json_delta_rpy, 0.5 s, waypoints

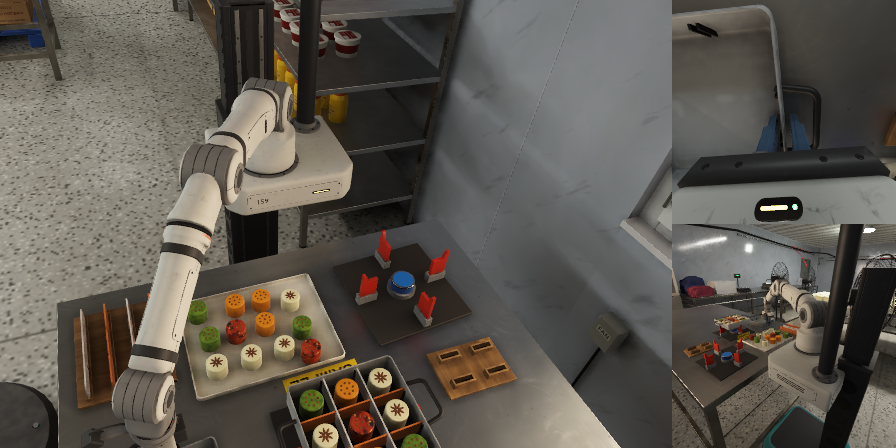R 707 -359 18, 0 -1 -100, -100 -10 0, 17. Base. Camera 1141 -291 933, -67 32 -67, 36 93 8

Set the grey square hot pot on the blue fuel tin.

{"arm": {"position": {"x": 0.2, "y": 0.0, "z": 3.2}, "rotation": {"roll": 0.0, "pitch": 0.1, "yaw": 0.1}, "grip": 0.00}, "base": {"forward": 0.3, "left": 0.0, "turn_left": 0.0}}
